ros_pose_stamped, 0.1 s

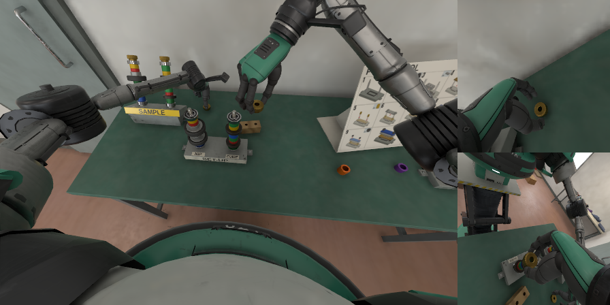R 411 -15 261, 0 0 -100, -66 75 0, 28, tips 15 23 124, 24 66 125, 6 66 125, -10 43 56, -22 42 51. L 653 195 45, 0 0 -100, -98 -21 0, 50, tips 15 -14 124, 24 -79 125, 6 -79 125, -10 -40 66, -21 -39 59. Base. Head 8 55. Camera 99 10 526, 52 8 -85, 14 -99 -1
right_pose: {position: {x: 0.4107, y: -0.0149, z: 0.2613}, orientation: {x: 0.354, y: -0.935, z: -0.001, w: 0.002}}
right_gripper: {position: 0.0284}
right_thumb: {thumb_x: 0.0151, thumb_y: 0.0225, thumb_z: 0.1243}
right_index: {index_x: 0.0238, index_y: 0.0662, index_z: 0.1255}
right_middle: {middle_x: 0.0057, middle_y: 0.0656, middle_z: 0.1252}
right_ring: {ring_x: -0.0100, ring_y: 0.0431, ring_z: 0.0557}
right_little: {little_x: -0.0219, little_y: 0.0418, little_z: 0.0509}
left_pose: {position: {x: 0.6534, y: 0.1949, z: 0.0447}, orientation: {x: -0.778, y: 0.628, z: 0.001, w: 0.001}}
left_gripper: {position: 0.0502}
left_thumb: {thumb_x: 0.0147, thumb_y: -0.0142, thumb_z: 0.1244}
left_index: {index_x: 0.0238, index_y: -0.0794, index_z: 0.1254}
left_middle: {middle_x: 0.0062, middle_y: -0.0794, middle_z: 0.1253}
left_ring: {ring_x: -0.0098, ring_y: -0.0402, ring_z: 0.0662}
left_little: {little_x: -0.0213, little_y: -0.0394, little_z: 0.0593}
base: {forward: 0.0000, left: 0.0000, turn_left: 0.000}
head: {pan: 0.136, tilt: 0.955}

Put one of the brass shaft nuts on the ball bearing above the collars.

right_pose: {position: {x: 0.4288, y: 0.0321, z: 0.2590}, orientation: {x: 0.403, y: -0.915, z: -0.004, w: 0.002}}
right_gripper: {position: 0.0137}
right_thumb: {thumb_x: 0.0169, thumb_y: 0.0397, thumb_z: 0.1203}
right_index: {index_x: 0.0229, index_y: 0.0564, index_z: 0.1227}
right_middle: {middle_x: 0.0060, middle_y: 0.0596, middle_z: 0.1230}
right_ring: {ring_x: -0.0102, ring_y: 0.0434, ring_z: 0.0555}
right_little: {little_x: -0.0212, little_y: 0.0410, little_z: 0.0515}
left_pose: {position: {x: 0.6535, y: 0.1951, z: 0.0445}, orientation: {x: -0.778, y: 0.628, z: 0.000, w: 0.000}}
left_gripper: {position: 0.0505}
left_thumb: {thumb_x: 0.0148, thumb_y: -0.0137, thumb_z: 0.1246}
left_index: {index_x: 0.0239, index_y: -0.0793, index_z: 0.1254}
left_middle: {middle_x: 0.0062, middle_y: -0.0797, middle_z: 0.1253}
left_ring: {ring_x: -0.0098, ring_y: -0.0403, ring_z: 0.0659}
left_little: {little_x: -0.0214, little_y: -0.0393, little_z: 0.0588}
